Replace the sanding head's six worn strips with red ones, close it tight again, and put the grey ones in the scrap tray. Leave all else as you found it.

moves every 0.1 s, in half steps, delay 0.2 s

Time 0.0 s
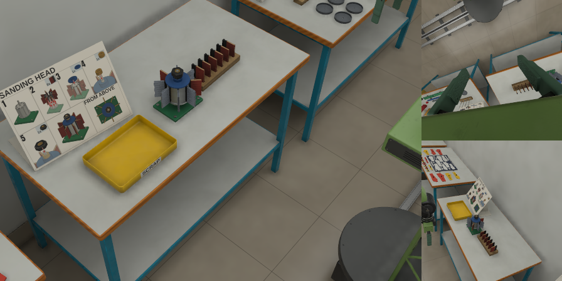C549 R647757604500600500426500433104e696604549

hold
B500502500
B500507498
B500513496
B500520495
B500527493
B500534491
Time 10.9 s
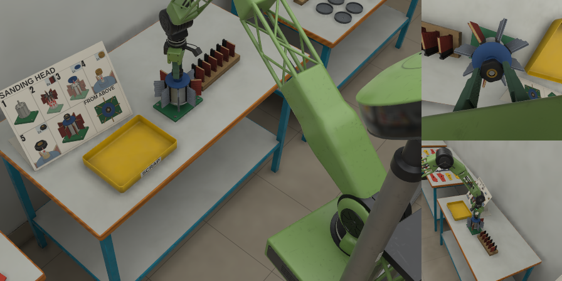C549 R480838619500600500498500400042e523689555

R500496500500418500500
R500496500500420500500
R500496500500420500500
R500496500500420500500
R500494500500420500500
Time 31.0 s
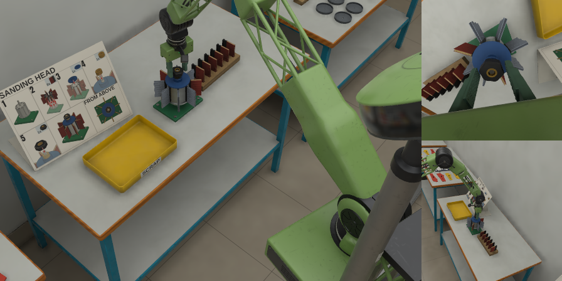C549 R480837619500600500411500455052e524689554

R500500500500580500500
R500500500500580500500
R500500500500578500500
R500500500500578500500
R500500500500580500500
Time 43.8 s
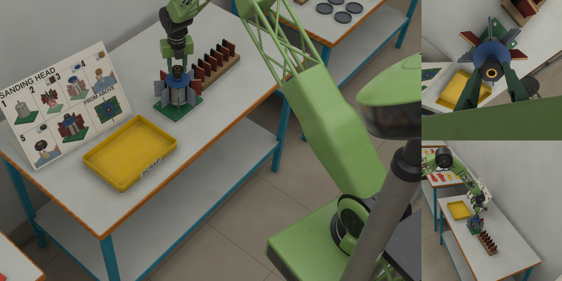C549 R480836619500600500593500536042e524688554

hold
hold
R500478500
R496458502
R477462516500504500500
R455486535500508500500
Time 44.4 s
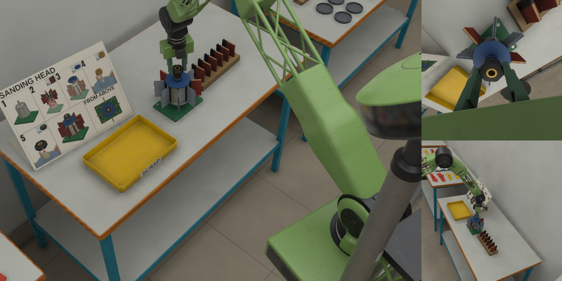C549 R480833619500600500592500540042e525685553

R431520553500512500500
R415544563500516500500
R410564567500518500500
R414576565502518501500
R424578557502518501500
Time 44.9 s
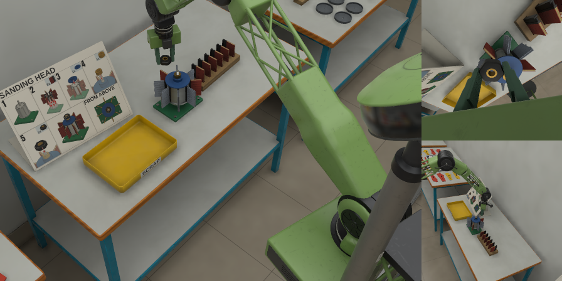C549 R463836631501600499596500530042e515705559

R430584552502518501500
R439590546502516501500
R449592538502516501500
R459592533502514501500
R473588523502512501500
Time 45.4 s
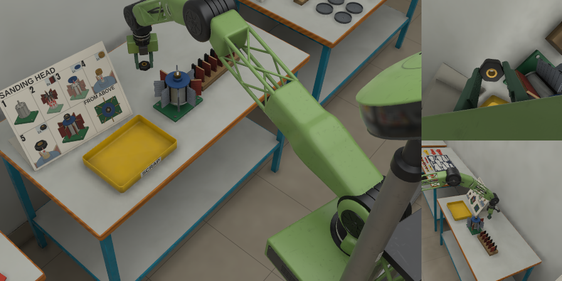C549 R444858646501600499599500514042e504743566

R485574512502508501500
R495550504
R500528500
R502510501
hold
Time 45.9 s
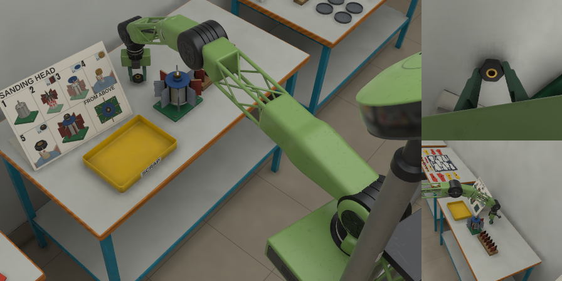C549 R439877650500600500600500506042e502763568

R500500500
hold
R500500500500500500511
hold
hold
hold
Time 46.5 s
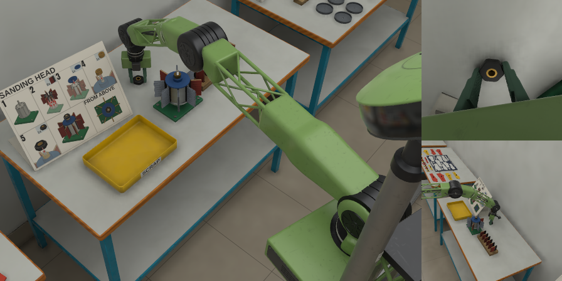C549 R439878650500600500600500506048e502763568

R500494500
R500474500
R505450496
R519424486
R534410474500500500497
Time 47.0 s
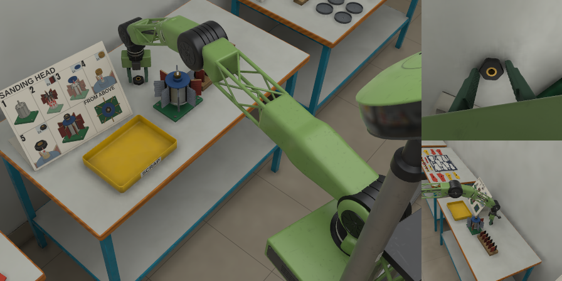C549 R439874650500600500600500506053e502757568

R544402467
R553406460
R560408456
R566408450
R570410445498498499500
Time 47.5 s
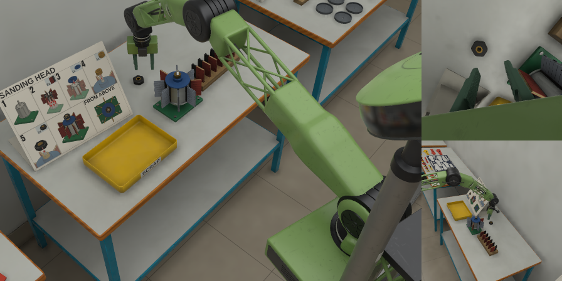C549 R450850642500600501600500506050e510720563

R572418442498498499497
R578430441
R579450442
R569488450
R550526461
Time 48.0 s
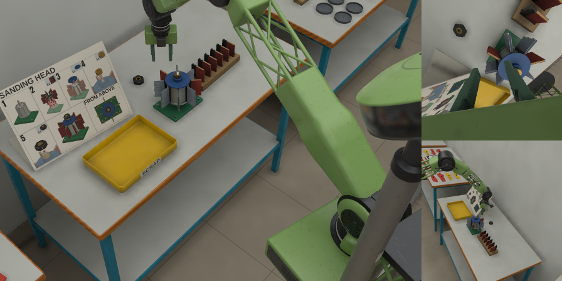C549 R470828626499600501600500507050e522688553

R527564477
R514582490
R507574497
R501550498
R500522500
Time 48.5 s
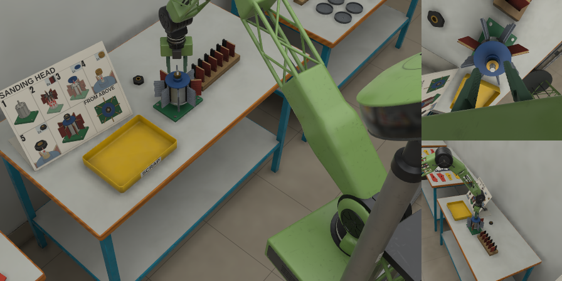C549 R480841619500600500600500507047e523692556

R499510502500500500479
hold
hold
hold
hold
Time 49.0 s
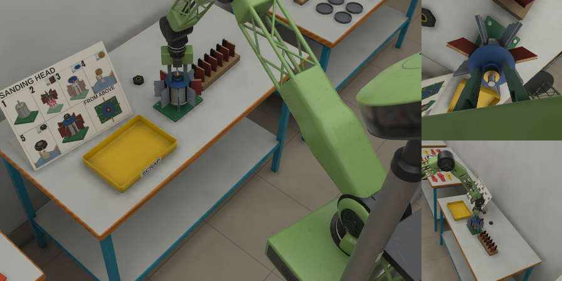C549 R480845619500600500600500507035e522694557

hold
hold
hold
R500480500
R500460500
R501446498
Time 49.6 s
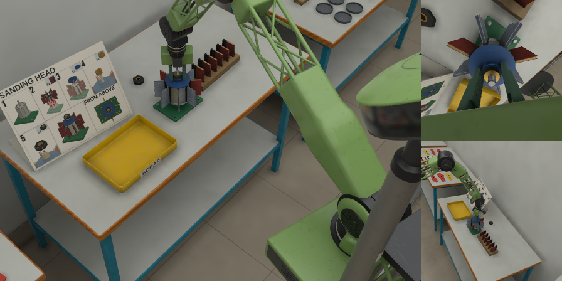C549 R480845619500600500600500507035e522693557

R501444498
R504444501
R513446502
R536464507
R564486511
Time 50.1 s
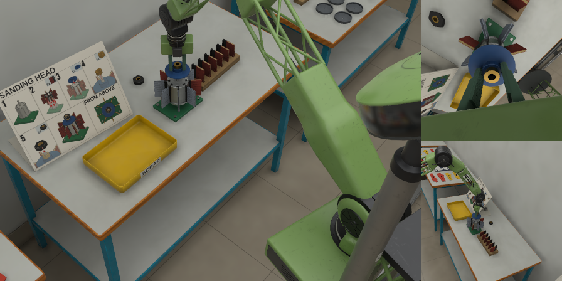C549 R480831619500600500600500507035e526683552

R587512514
R596528518
R597544516
R593556516
R585566516
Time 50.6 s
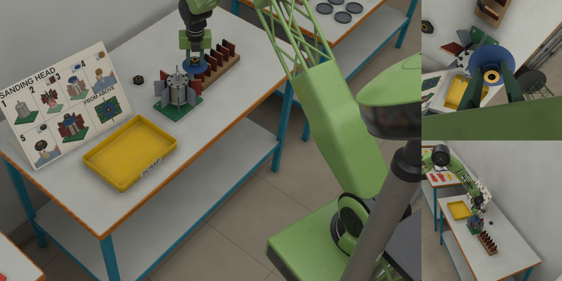C549 R501832622500600500600500507035e539681558

R579576514
R570584510
R558590510
R542596509
R528598504
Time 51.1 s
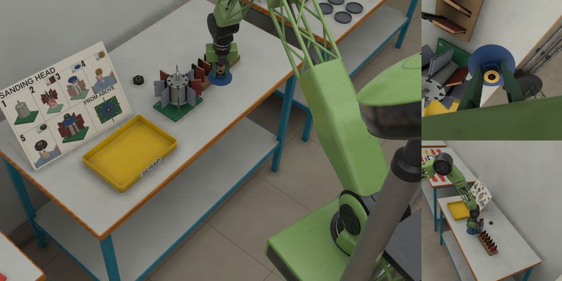C549 R523852626500600500600500507035e548693571

R513582502
R504562501
R502540501
R500526500
R500510500
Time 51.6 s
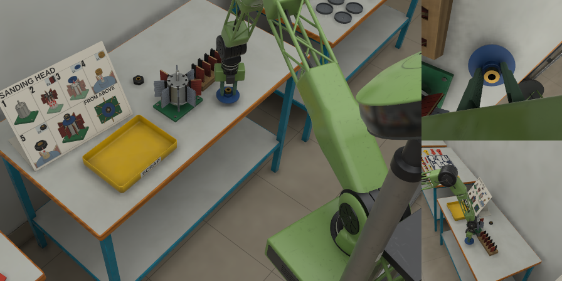C549 R528875627500600500600500507035e548709579

hold
hold
R499500497500500500510
R498500499500500500509
R500500500
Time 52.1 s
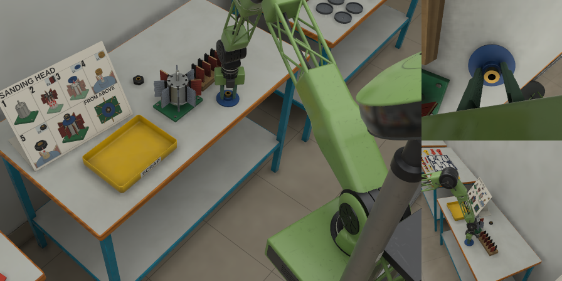C549 R528877627500600500600500507035e547710579

hold
R500496500
R500476500
R498450499500500500497
R492416494
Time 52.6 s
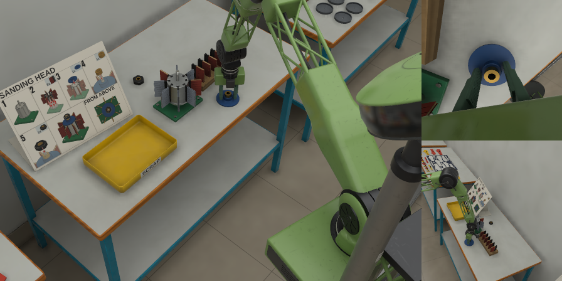C549 R528876627500600500600500507044e548708579

R479394488500500500495
R455388477
R434396466500500500496
R415414458
R403428450498502499495
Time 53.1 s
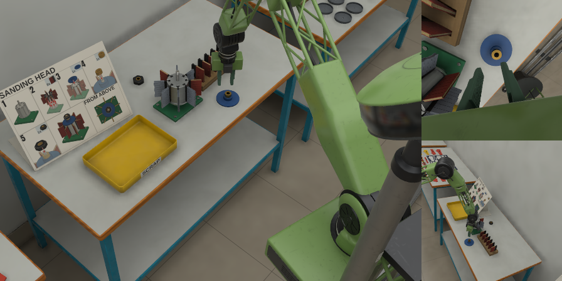C549 R521851623500600500600500507034e545687566

R394446446
R391466444500500500496
R394496446
R405528451
R434562466
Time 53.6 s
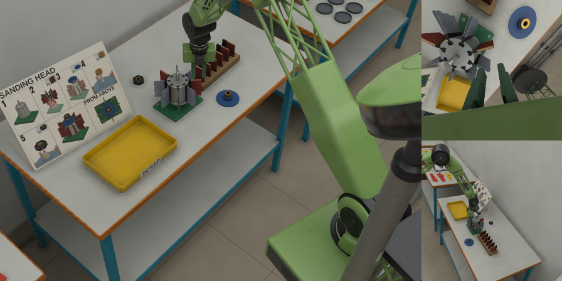C549 R493836609500600501600500506023e528680551

R464580481
R487572494
R496552499499502502477
R500524500
R502508501500500500500
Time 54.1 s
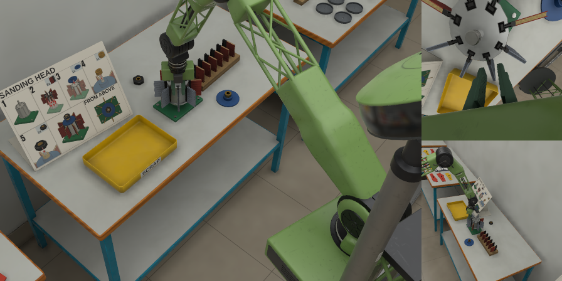C549 R481852603500600500600500506023e518692553

hold
hold
hold
hold
hold
